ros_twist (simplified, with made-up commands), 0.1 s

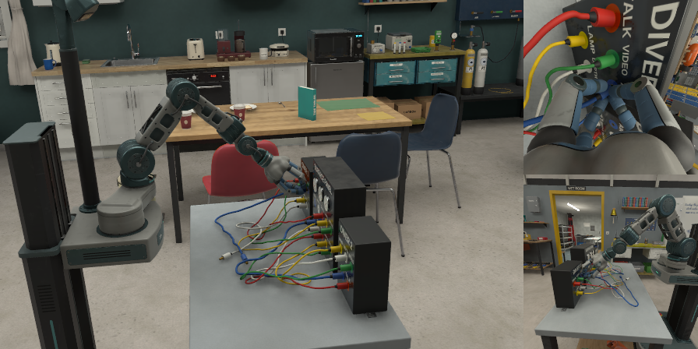R 671 237 147, 76 -3 -65, 44 -72 54, 10, tips 0 -21 157, 9 0 152, 0 8 152, -19 0 157. Base. Camera 348 -1524 862, 9 93 -35, 99 -11 -3

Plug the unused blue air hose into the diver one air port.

twist: {linear: {x: 0.000, y: 0.000, z: 0.000}, angular: {x: 0.00, y: 0.00, z: 0.00}}
gripper: {position: 0.000}
thumb: {thumb_x: 0.000, thumb_y: 0.000, thumb_z: 0.000}
index: {index_x: 0.000, index_y: 0.000, index_z: 0.000}
middle: {middle_x: 0.000, middle_y: 0.000, middle_z: 0.000}
ring: {ring_x: 0.000, ring_y: 0.000, ring_z: 0.000}
cmd_vel: {linear: {x: 0.000, y: 0.000}, angular: {z: 0.00}}
